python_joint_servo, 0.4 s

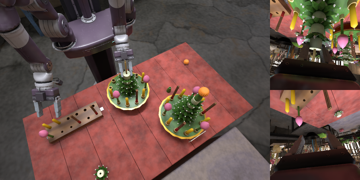R joints 32 13 30 133 0 -44 0, 389 -393 1039, 63 -38 -68, 52 85 0, 76. L joints -34 9 33 137 14 -45 -1, 378 22 1043, 69 -25 -68, 35 94 1, 38. Torso joints 788. Base. Camera 766 -149 1662, -40 23 -89, 50 86 0
right.servo_j([0.553, 0.231, 0.521, 2.324, -0.003, -0.762, 0.004])
right.gripper.move(0.076)
left.servo_j([-0.590, 0.150, 0.571, 2.390, 0.248, -0.793, -0.019])
left.gripper.move(0.038)
torso.move(0.788)
base.move(0.000, 0.000, 0.000)

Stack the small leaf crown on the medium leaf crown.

right.servo_j([0.554, 0.230, 0.521, 2.325, -0.004, -0.762, 0.004])
left.servo_j([-0.587, 0.151, 0.571, 2.389, 0.247, -0.793, -0.021])
left.gripper.move(0.058)
